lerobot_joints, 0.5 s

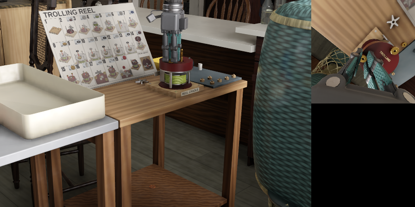R joints 153 20 39 121 -40 -55 36, 571 -49 132, 1 1 -100, 36 -93 0, 16. Torso joints 437. Camera -363 1101 473, 62 -71 -33, -75 -66 1
{"j1.pos": 152.6, "j2.pos": 20.2, "j3.pos": 39.2, "j4.pos": 120.9, "j5.pos": -40.0, "j6.pos": -54.9, "j7.pos": 35.5, "grip.pos": 14, "t1.pos": 437.5}

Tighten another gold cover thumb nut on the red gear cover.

{"j1.pos": 161.7, "j2.pos": 6.4, "j3.pos": 26.5, "j4.pos": 120.7, "j5.pos": -19.1, "j6.pos": -46.8, "j7.pos": 84.1, "grip.pos": 7, "t1.pos": 436.3}
